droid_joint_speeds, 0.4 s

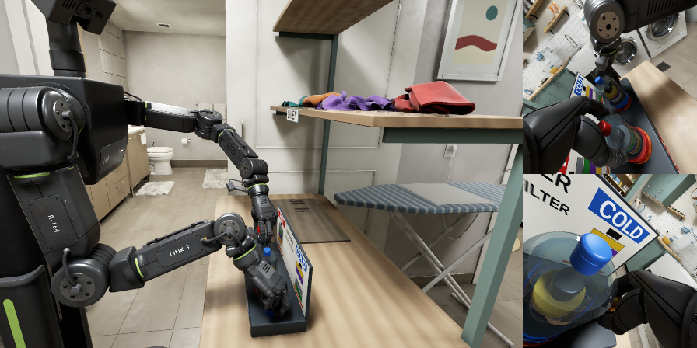R joints 4 3 0 106 -19 -80 37, 494 -276 56, 1 0 -100, 79 -62 1, 19, tips 14 24 104, 21 55 105, 5 56 106, -9 36 47, -18 35 43. L joints 83 13 -111 79 102 -31 -22, 510 -79 121, 0 0 -100, -18 98 0, 50, tips 12 -9 105, 19 -71 105, 4 -71 105, -9 -35 47, -18 -35 43. Torso joints 802. Base. Camera 366 -722 493, 21 94 -27, 98 -21 2

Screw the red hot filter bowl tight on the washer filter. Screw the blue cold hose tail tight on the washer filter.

[-0.05, 0.21, -0.01, 0.04, 0.45, 0.14, -0.40, 0.74, -0.004, -0.059, 0.020, 0.005, 0.034, 0.010, 0.001, 0.037, 0.015, 0.000, 0.000, 0.000, 0.000, 0.000, 0.000, 0.24, -0.06, -0.36, 0.23, -0.75, 0.32, 1.42, 0.36, -0.005, 0.064, 0.010, 0.003, -0.042, 0.005, 0.000, -0.035, 0.006, 0.000, 0.000, 0.000, 0.000, 0.000, 0.000, 0.000, 0.000, 0.000, 0.000]
